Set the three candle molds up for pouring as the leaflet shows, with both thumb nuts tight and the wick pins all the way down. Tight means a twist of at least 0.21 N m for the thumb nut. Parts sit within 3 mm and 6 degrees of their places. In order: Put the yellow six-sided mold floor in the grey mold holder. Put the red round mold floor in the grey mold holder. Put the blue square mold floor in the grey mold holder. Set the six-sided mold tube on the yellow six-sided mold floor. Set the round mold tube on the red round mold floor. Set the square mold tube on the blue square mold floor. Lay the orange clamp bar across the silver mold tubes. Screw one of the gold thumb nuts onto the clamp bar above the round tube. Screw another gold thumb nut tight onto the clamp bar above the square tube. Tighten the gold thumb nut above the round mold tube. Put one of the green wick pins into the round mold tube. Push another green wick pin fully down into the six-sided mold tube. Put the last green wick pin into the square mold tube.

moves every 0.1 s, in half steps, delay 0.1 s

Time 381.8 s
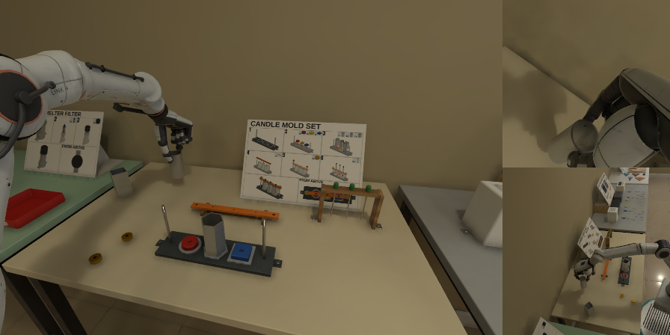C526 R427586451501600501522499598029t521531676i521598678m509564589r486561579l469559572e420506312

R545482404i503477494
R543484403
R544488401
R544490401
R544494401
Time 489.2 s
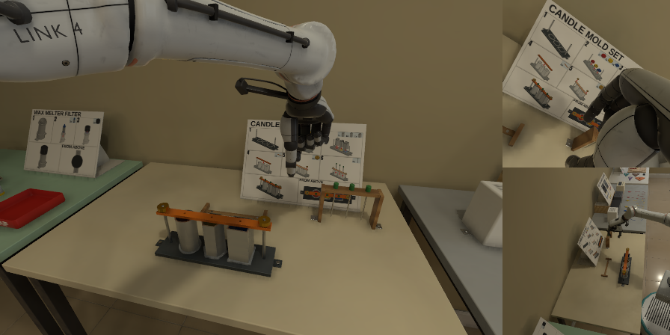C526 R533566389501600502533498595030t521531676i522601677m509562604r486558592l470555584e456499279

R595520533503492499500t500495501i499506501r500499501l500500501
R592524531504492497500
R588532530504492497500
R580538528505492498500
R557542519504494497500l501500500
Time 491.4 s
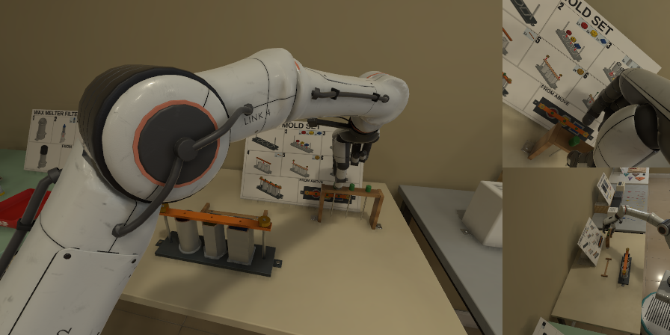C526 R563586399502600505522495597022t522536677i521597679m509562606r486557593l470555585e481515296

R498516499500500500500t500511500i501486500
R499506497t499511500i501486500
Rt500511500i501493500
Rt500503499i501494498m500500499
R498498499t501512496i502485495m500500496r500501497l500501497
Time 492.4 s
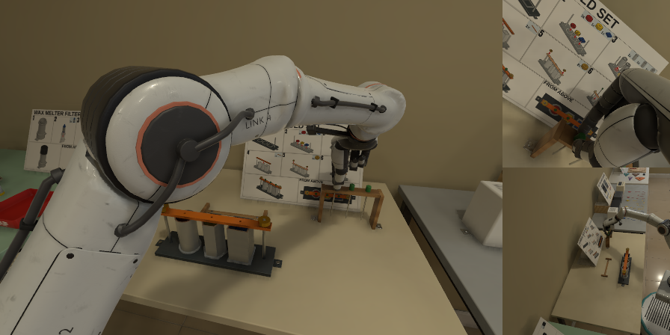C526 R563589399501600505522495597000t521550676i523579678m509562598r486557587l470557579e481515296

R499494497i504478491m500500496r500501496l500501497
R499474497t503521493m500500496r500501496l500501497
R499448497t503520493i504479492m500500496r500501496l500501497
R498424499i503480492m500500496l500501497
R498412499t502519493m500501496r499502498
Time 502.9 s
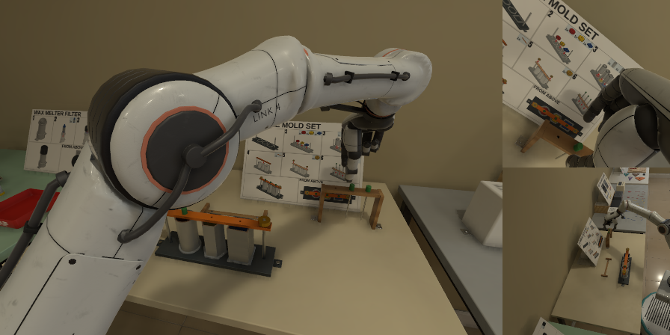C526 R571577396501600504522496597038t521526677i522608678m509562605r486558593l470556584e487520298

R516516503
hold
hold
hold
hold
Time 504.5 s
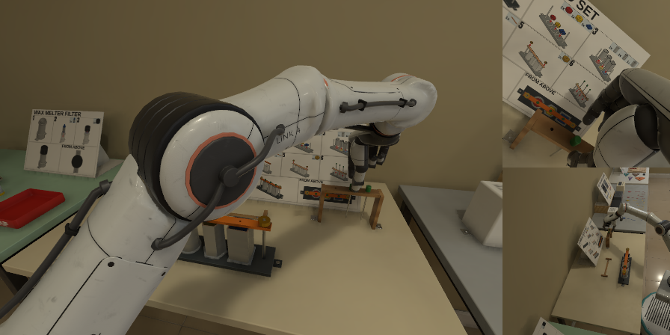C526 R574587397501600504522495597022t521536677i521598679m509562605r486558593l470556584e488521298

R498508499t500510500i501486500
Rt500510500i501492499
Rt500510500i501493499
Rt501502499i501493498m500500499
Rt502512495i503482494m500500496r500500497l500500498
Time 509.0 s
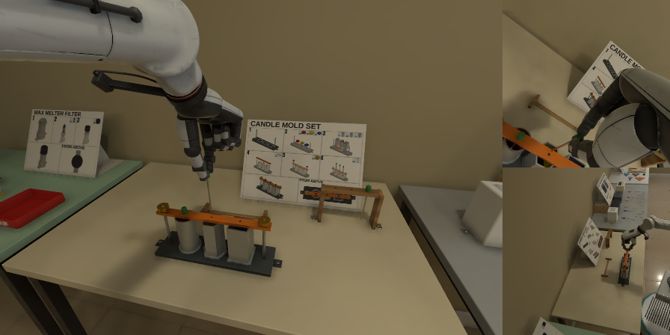C526 R476559366501600505522495597001t530548676i523576677m509564589r485561579l468560572e426500237

R504500500t496517494i502487495
Ri503484494l501499500
Rt496518494i503481492
Rt496520493i504478491
Rt496521493i504477491
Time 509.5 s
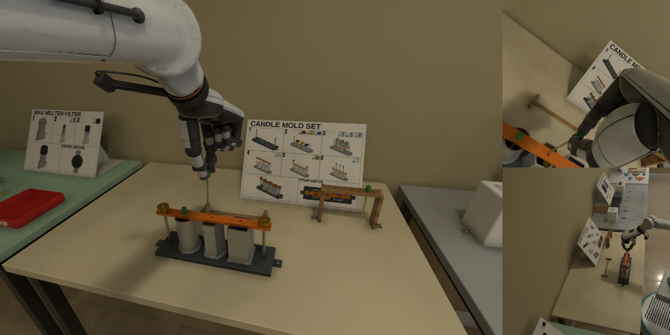C526 R476559366501600505522495597000t530550676i523578678m509565589r485561579l469559572e426500237

R496500498500500496500t496522492i505476490
R491502500501500485500t496523492i505475489
R490504502502500483500
R493504501501500489500t498524491i500472487
R498504499t503525491
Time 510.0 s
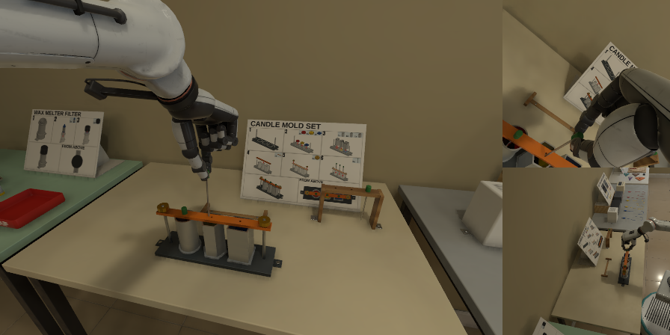C526 R475560366510599505522493597000t522550676i530578678m509565588r485561579l469559572e428501233

R501504498
R501504498t509523492i499474488
R500504500t510522493i500475489
R500506500
R501508498t511520493i490478489
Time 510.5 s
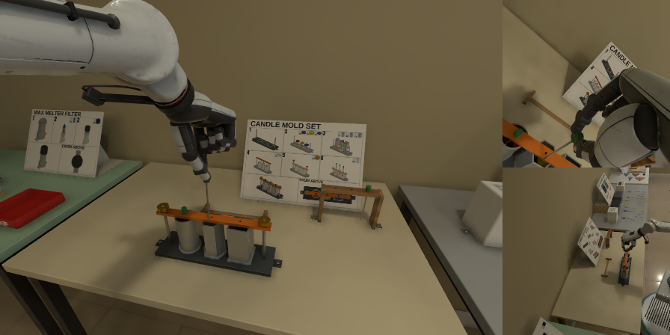C526 R475561366511599505522493597000t519552675i539572677m509565588r485561579l469559572e428501233

R501506498t512517494i489479489
Rt505510496i490489495
Rt503506498i499493497l500501500
Rt499507498i500492497
Rt499509498i502488496l501500500
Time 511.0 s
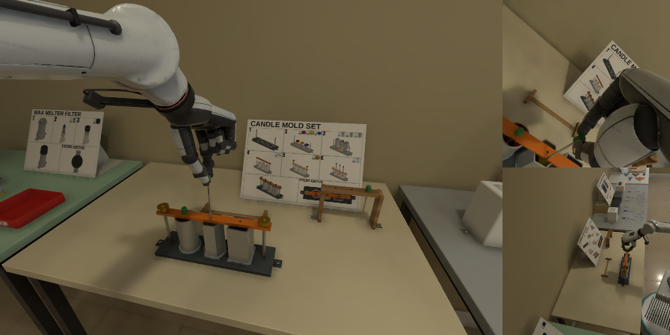C526 R475562366511599505522493597002t519548675i524578678m509565588r485561579l468560572e428501233

R500510500t499513496i502485494
R500532500t500514496i502484494
R501552498501500498500t501515496i502484494
R503560499t502515496i503483493
R500562500t502516495i503481492
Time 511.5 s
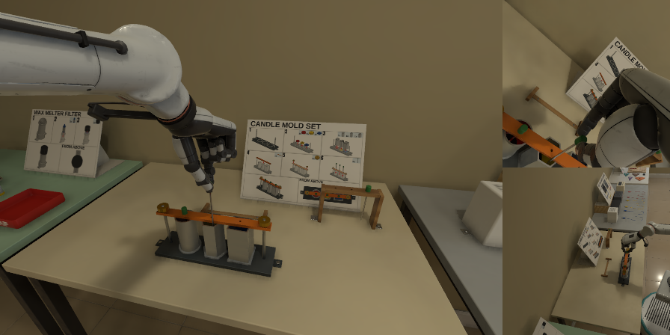C526 R475570366512599505522493597001t514549675i523576677m509565588r485561579l469560572e428500234

R500562500502500501500
R501552498t503516495
R503538499t505518495i503482492
R502528501t507521494i504482492
R501526503t508526493i504481491
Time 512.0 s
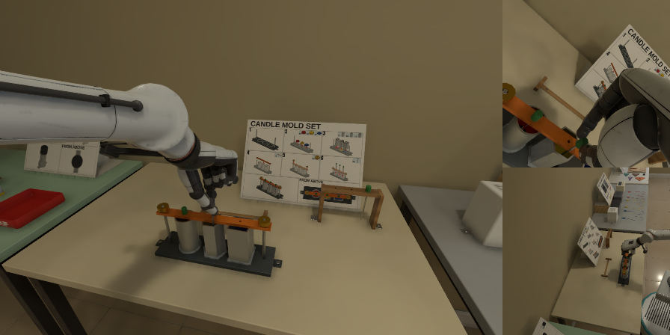C526 R475584365511599505521493597000t507547674i524570675m509565588r485561579l469560572e428500235

R501520503t510529491i503481491
Rt513528492i501488494
Rt523526494
Rt523523495i500494498
Rt523520496i499497499
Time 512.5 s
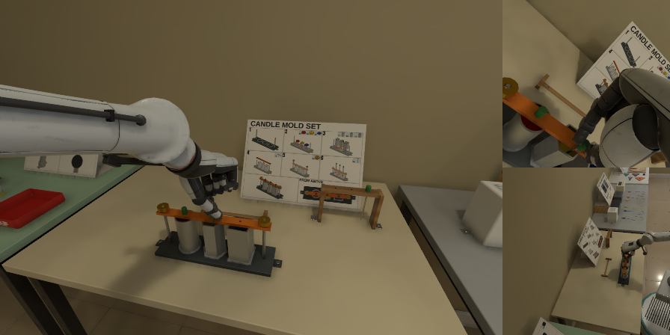C526 R475587365511599506522492597000t500552673i528560671m509565588r485561579l469560572e428500235

R501504503t520517497i499499500m500499502r500499501l501499501
R503502504t519505501i497514504m500498507r500499502l501498505
R503500504t517491503i496524505m500499511r500497508l501497509
R503500504t516486503i496530505m500499514r500497512l501498507
R502500501t511484502i497527503
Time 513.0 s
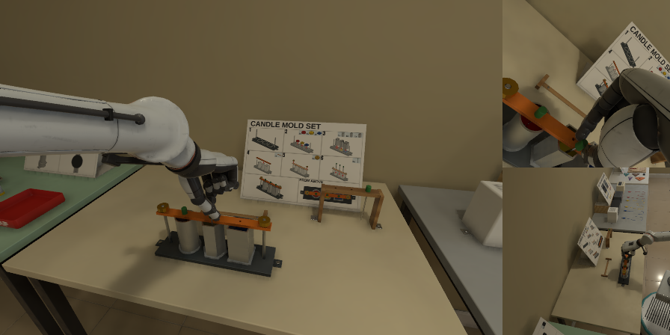C526 R475587366512599506522492597002t515547675i523578676m509563598r486559585l469557578e429500236

R501494498t505491501i498516502m500499505r500499507l500500502
R502494496499500502500r500500503l500500502
R503496495500500504500l501500502
R505496489499500506500l501500502
R507496486500500509500l501500502
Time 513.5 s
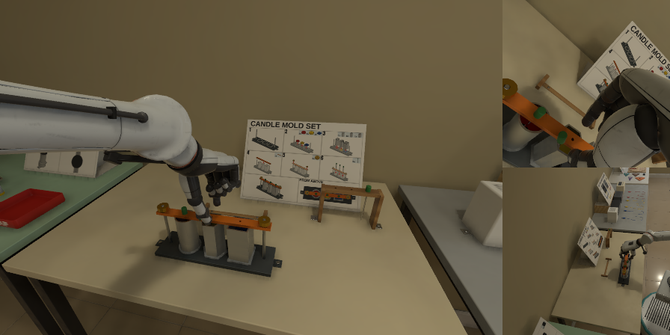C526 R475586365509599505522493597025t521534677i521598678m509562605r486557594l469556582e428500236

R507496486499500511500t500501500
R509496487499500511500l501499501
R506496492
R502498496
R501498498499500502500
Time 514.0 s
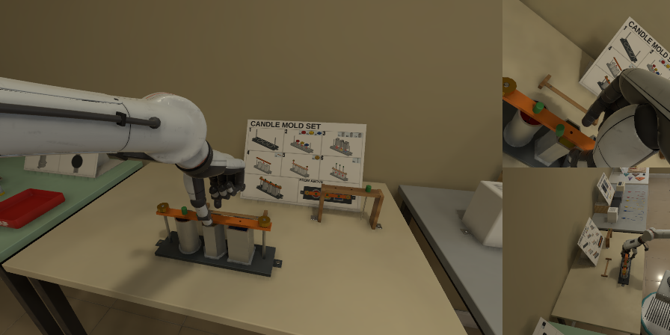C526 R476585362502600505522495597024t522535677i521598678m509562605r486557594l470555584e425500236

hold
R500500500
hold
R498500499499500497500
R494502499500500491500
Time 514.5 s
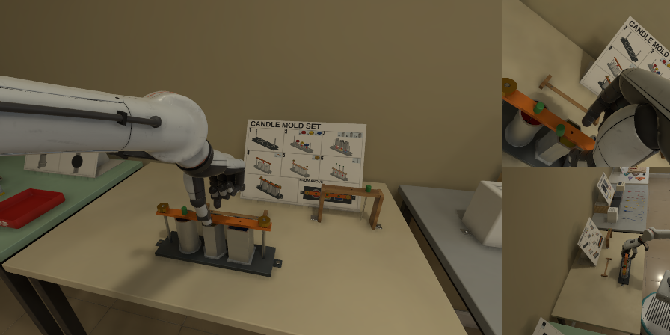C526 R476585362502600505522495597024t522535677i521598678m509562605r486557594l470555584e426500236

R485504499501500485500
R477504502500500478500
R474504503500500473500
R472506502502500474500
R472506502502500474500
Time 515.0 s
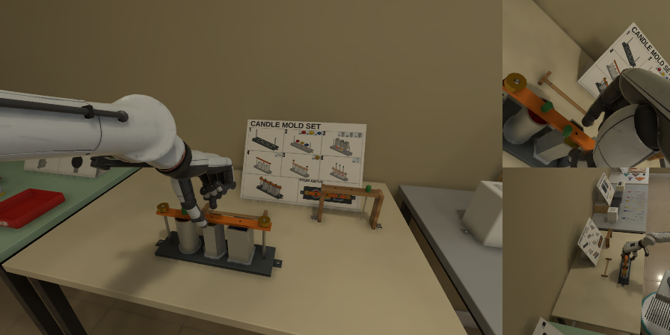C526 R472586363520598505521491597024t522535677i521598678m509562605r486557594l470555584e430502228

R476506504502500474500
R478506505501500476500
R480504504501500480500
R489502504502500487500
R497500501
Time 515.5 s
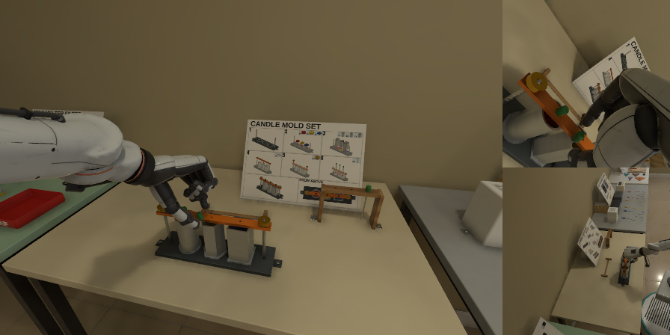C526 R466587364541591506518486597024t522535677i521598678m509562605r486557594l470555584e439502227

hold
hold
Rt500502500i500497500
Rt500508500i500491500
R502500501t500512500i501486500
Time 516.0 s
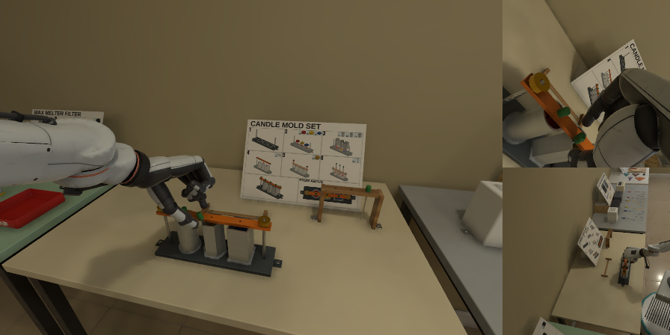C526 R466587364541591506518485597022t522536677i521597679m509562605r486557594l470555584e439502227

Rt500512500i501486500
Rt500511500i501493500
Rt500504500i501494500
Rt500501499i501496499
Rt501509496i502488496m500500498r500500497l500500498
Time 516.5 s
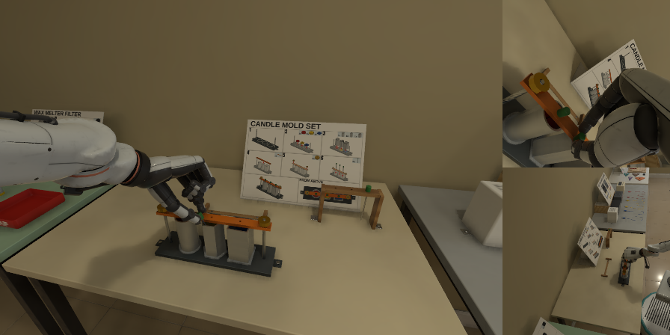C526 R466587364541591506518485597001t522549677i523582679m509562605r486557594l470555584e439502228

Rt501515494i502483493m500499495r500500496l501500496
Rt502521493i503481492r500500496
Rt503529489i505473488m500500495r500500496l501501496
Rt504534487i506470486m500500495r500500496l501501496
Rt504534486i506470486r500501496
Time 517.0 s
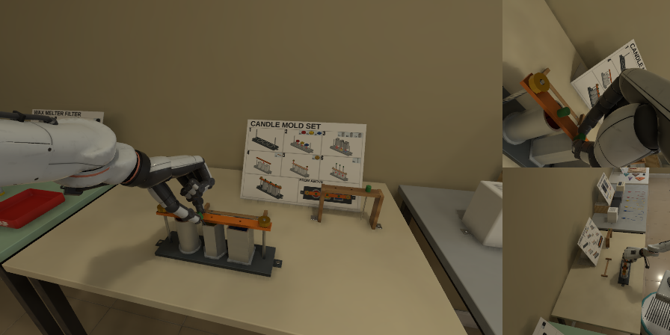C526 R466587364541591506518485597000t521550676i523578677m509561599r486557589l470556579e439502228

Rt504533487m500500496r500501496l500501497
Rt504531488i506471487m500500496r500501496l500501497
Rt503529489i505473488m500500496r500501496l500501497
R502492496498500504500t503528490i505474489m500500496r500501496l500501497
R504482495499500506500t503526490i504475489m500501497
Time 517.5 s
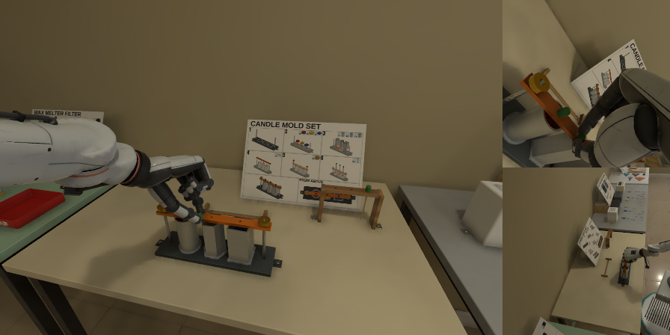C526 R466587364541591506518486597000t521550676i524578677m509562593r486558582l470558574e438502227

R509472495500500513500r499502498l500501499
R512464493499500520500t504524491i505476490m500502498l500501499
R517456493498500526500r499502499
R521452494499500529500i505477490r500502499
R524450496499500529500i503477490
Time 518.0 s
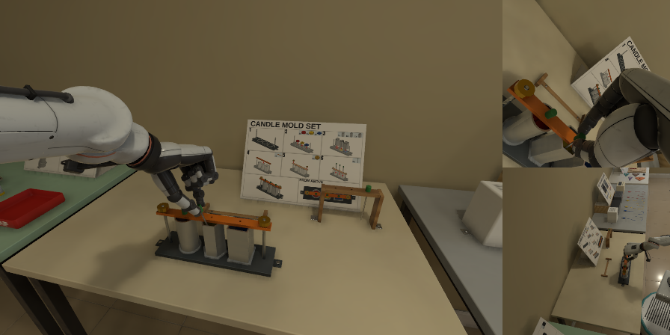C526 R468578362525597505520490597000t522550676i525579678m510564589r486560580l469559572e431503225

R525448499499500529500
R522446500499500524500
R518448500499500520500t504526491i504476490
R512450499500500513500
R504458500
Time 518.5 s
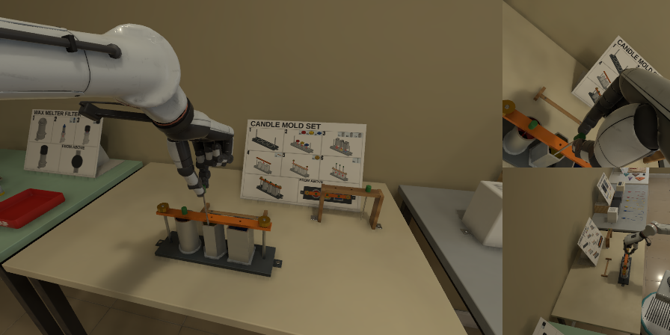C526 R473564362503600505522494597000t521550676i523579677m510564589r486561579l469559572e425501232

R502468501
R502478501
R506488505t504525491i504477490
R511498510
R514504513
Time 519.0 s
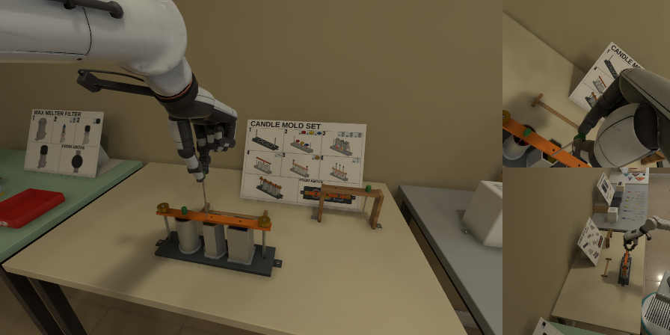C526 R474558363502600505522495597000t521550676i523579677m510564589r486561579l469559572e425501234

R513506515
R508504511
R505502503
R503500499501500498500
hold
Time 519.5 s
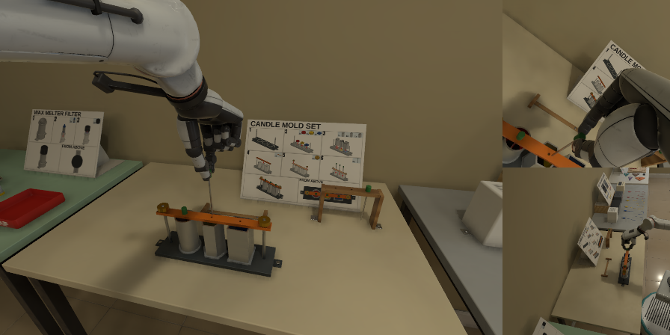C526 R476559365502600505522495597000t522550676i523579677m510564589r486561579l469559572e426500237

hold
R496502500
R491504500503500499500
R493504501
R496502500503500499500
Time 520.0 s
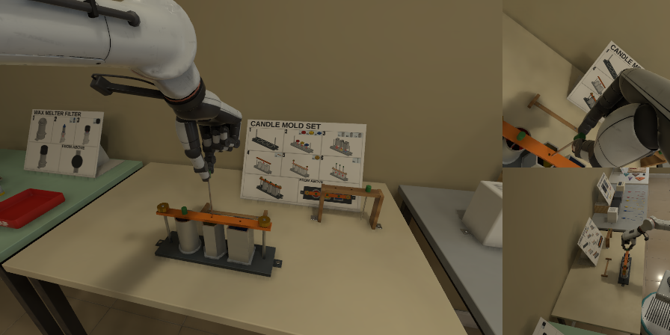C526 R475560366503600506522494597000t522550676i523579677m510564589r486561579l469559572e426500235

hold
hold
R500500500
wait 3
R500502500
R500504500
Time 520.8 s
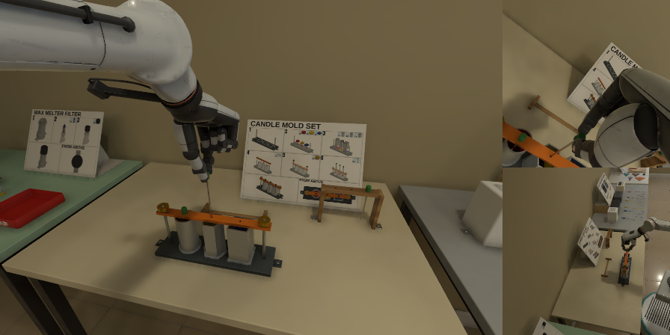C526 R474560366503600507522493597000t522550676i523579677m510564589r486561579l469559572e426500235

R501506498
R501506498
R500508500
hold
hold
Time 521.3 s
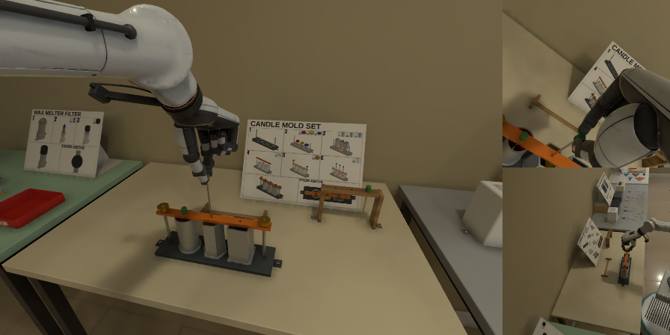C526 R474562366503600507522493597000t522550676i523579677m510564589r486561579l469559572e426500235

hold
R503522499
R503546499
R501558498
R501560498
